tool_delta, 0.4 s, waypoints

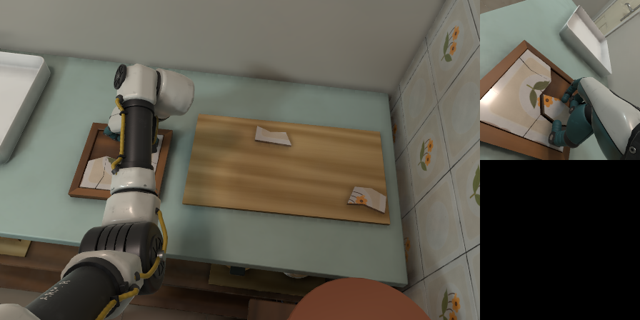R -203 754 501, 2 100 9, -99 0 16, 22, tips 16 21 107, 17 71 107, 6 45 62, -10 42 56, -22 41 51. Base. Camera 779, 4 85 52, 100 -4 0

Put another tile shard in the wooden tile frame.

R505496504500506500485t502509496i501491498m500500500r500500500l500500500 B500500500
